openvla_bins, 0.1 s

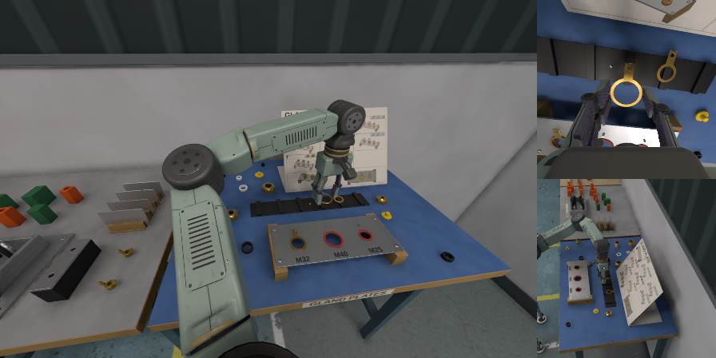R 183 50 575, 0 81 59, 96 -16 21, 49. Base. Camera 1324, 0 -81 -58

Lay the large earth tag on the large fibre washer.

126 136 113 128 129 129 94 128 128 128
